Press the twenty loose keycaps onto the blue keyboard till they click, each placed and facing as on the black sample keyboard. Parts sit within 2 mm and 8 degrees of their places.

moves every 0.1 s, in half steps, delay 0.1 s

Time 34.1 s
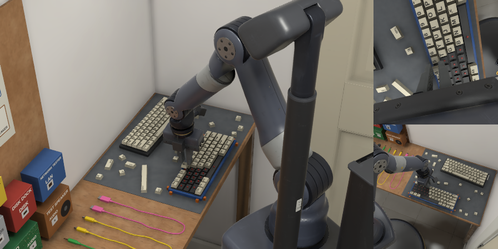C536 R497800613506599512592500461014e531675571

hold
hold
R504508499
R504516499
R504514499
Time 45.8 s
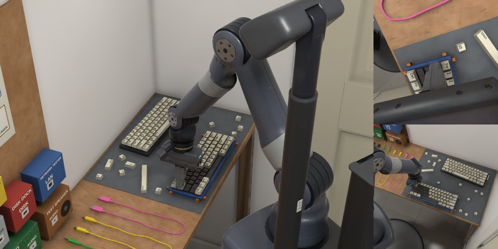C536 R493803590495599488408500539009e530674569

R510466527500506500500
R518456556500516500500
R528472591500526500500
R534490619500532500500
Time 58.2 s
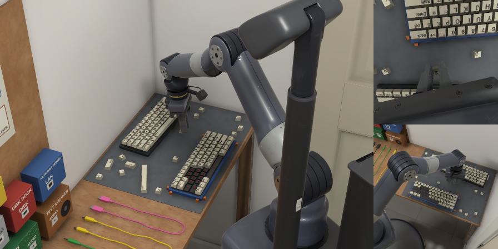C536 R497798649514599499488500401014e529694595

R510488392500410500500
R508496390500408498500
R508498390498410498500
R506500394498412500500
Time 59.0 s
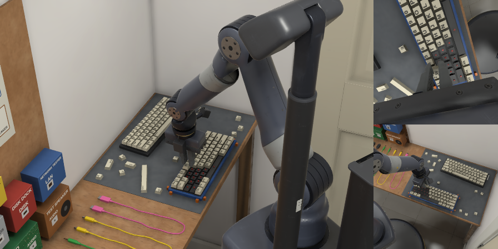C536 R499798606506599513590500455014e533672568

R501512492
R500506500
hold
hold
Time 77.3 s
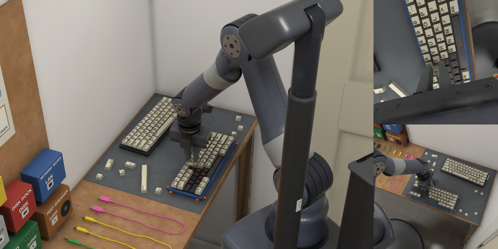C536 R503799613505599513592500461014e535673571

R502506500
hold
hold
hold
R502508498
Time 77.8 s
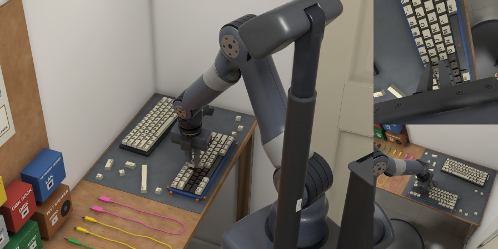C536 R503800613506599513592500461014e534673572

R502516498500502500500
R500514498
R500508500
hold
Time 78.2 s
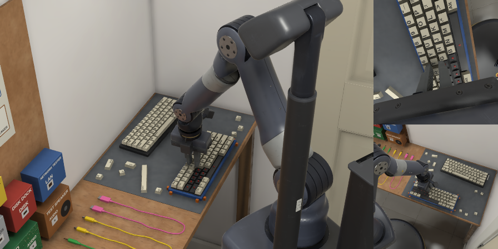C536 R503803613506599513592500460014e533675573

R502500500500500500510
R502498500500500500507
hold
hold
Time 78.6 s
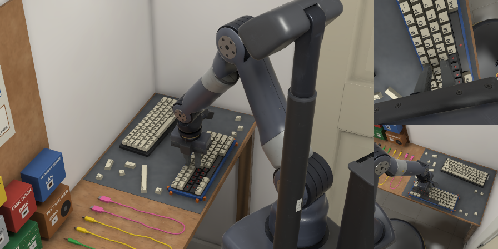C536 R503803613506599513592500460021e532675573

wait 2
R502494500
R502490498
R502490498
R502494500
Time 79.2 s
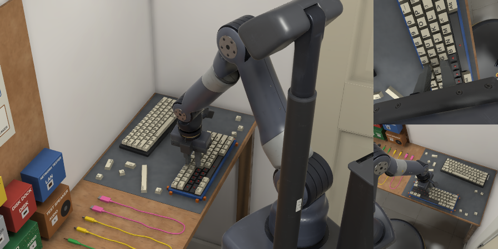C536 R503802613506599513592500460021e533674573

hold
hold
R502498500500500500479
hold
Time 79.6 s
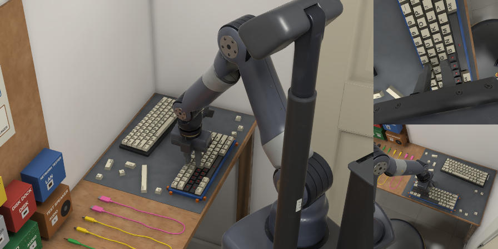C536 R503802613506599513592500460021e533674572

hold
hold
R500500500
R500506500
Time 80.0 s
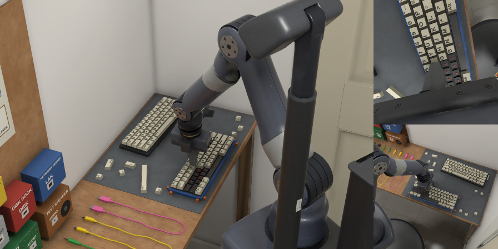C536 R503801613506599513592500460000e533674572

R502514498
R502522498
R502526500
R502526500
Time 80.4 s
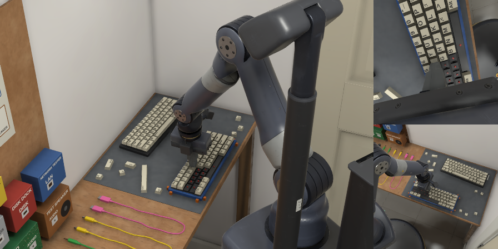C536 R503803613506599513592500460000e532675573

hold
hold
R502502500500500498528
R498482500500498498500
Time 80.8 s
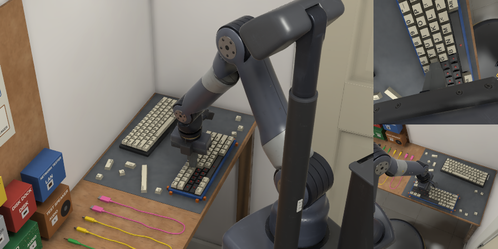C536 R503804613506599513592500460000e532675574

R482468504500482500500
R459464510500462502500
R431478515500440500500
R412492518500424500500
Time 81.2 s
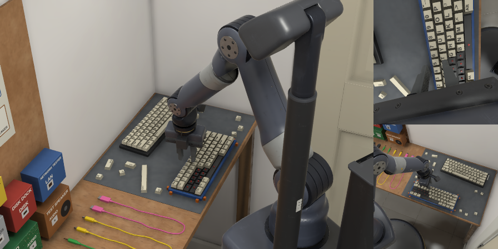C536 R497798615503599514598500479028e533674571

R402498519500416500500
R402500519500414500500
R403500517500414500500
R403504517500414502500
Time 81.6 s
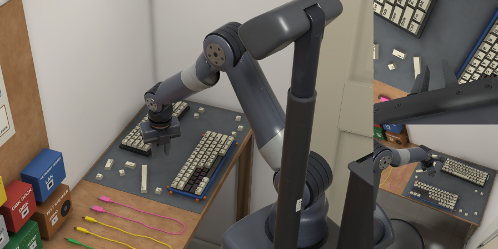C536 R475798619495599513592499540028e525679573

R407516514500416502500
R417528511500424500500
R437532508500442500500
R459528508500460502500
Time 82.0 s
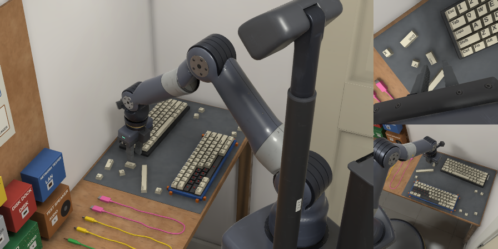C536 R455802621489599507554500584028e515689577

R482518502500480502500
R496510501
R502504500
R504500499500500500500
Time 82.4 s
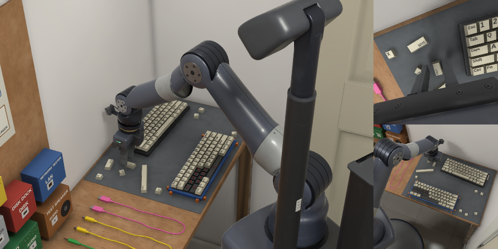C536 R451806622488599505542500591028e511695580

hold
R502498500
R502500500
R502508500500498500500
R502516500500498500484
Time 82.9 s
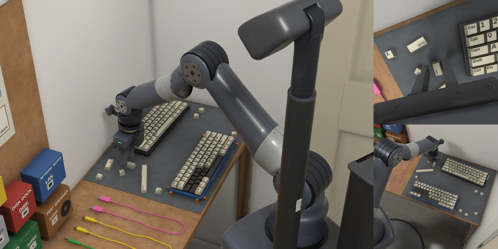C536 R451806622488599505542500591028e511695580

R502512500
hold
hold
R502498500500500502496
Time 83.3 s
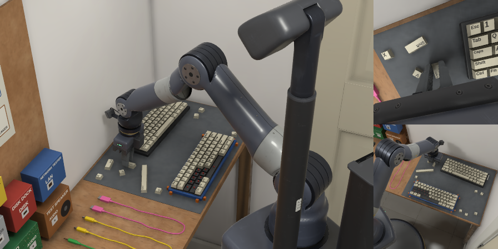C536 R451809622488599505541500591014e510697581

hold
hold
R502480500
R506464497500502500500
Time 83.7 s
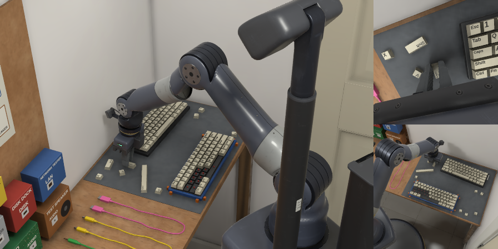C536 R451809622488599505541500591014e510697581

R522454487500518500500
R541456476500538500500
R566460463500558500500
R584468452500576498500
